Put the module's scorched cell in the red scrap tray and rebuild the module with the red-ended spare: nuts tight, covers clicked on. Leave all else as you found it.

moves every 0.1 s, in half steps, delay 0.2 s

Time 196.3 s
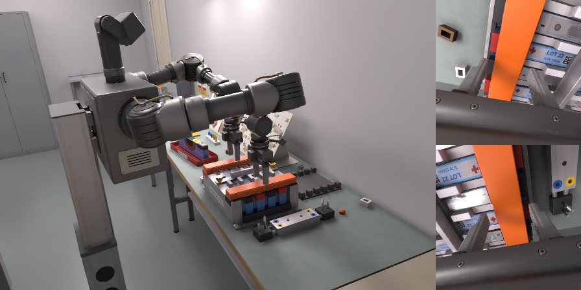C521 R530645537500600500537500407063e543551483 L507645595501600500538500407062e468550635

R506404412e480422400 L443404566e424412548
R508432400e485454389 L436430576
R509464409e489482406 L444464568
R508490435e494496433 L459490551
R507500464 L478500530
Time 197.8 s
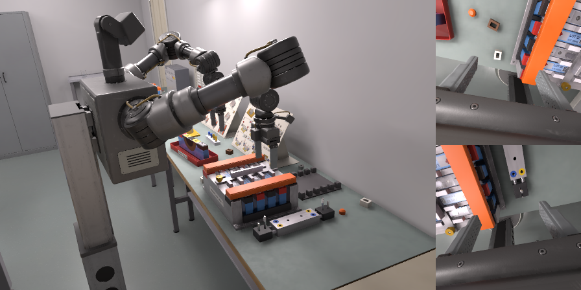C521 R532618512500600500537500407091e537529455 L492618614500600500538500407090e446528650

hold
hold
hold
hold
hold
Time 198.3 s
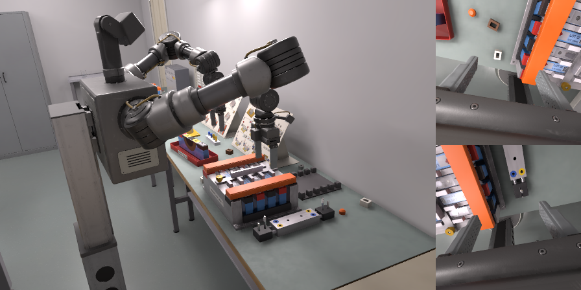C521 R532618512500600500537500407091e537529455 L492618614500600500538500407090e446528650

hold
hold
hold
hold
hold
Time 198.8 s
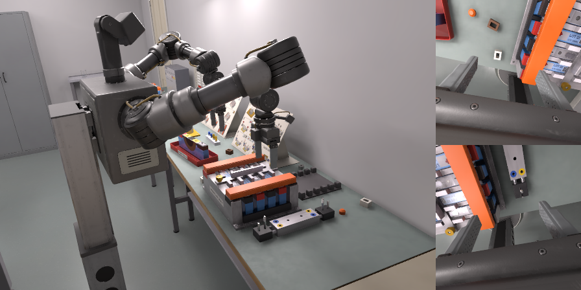C521 R532618512500600500537500407091e537529455 L492618614500600500538500407090e446528650

done
